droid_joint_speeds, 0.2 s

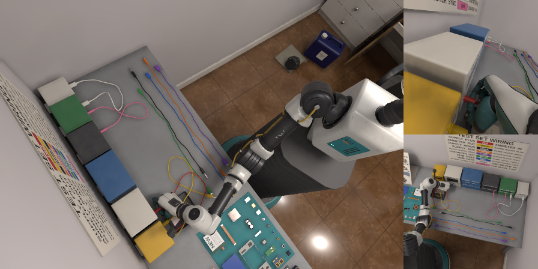R joints 35 7 59 -38 -85 119, 568 -422 31, 38 -17 -91, -38 -92 1, 1, tips 17 36 105, 18 58 107, 7 45 63, -10 43 56, -22 42 51. Torso joints 334. Base. Camera 591 -435 1118, -35 0 -94, -51 84 18

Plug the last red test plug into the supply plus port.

[0.07, 0.01, -0.12, 0.00, 0.05, 0.02, 1.00, 0.000, 0.000, 0.000, 0.000, 0.000, 0.000, 0.000, 0.000, 0.000, 0.000, 0.000, 0.000, 0.000, 0.000, 0.000, 0.000, 0.000, 0.000, 0.00]
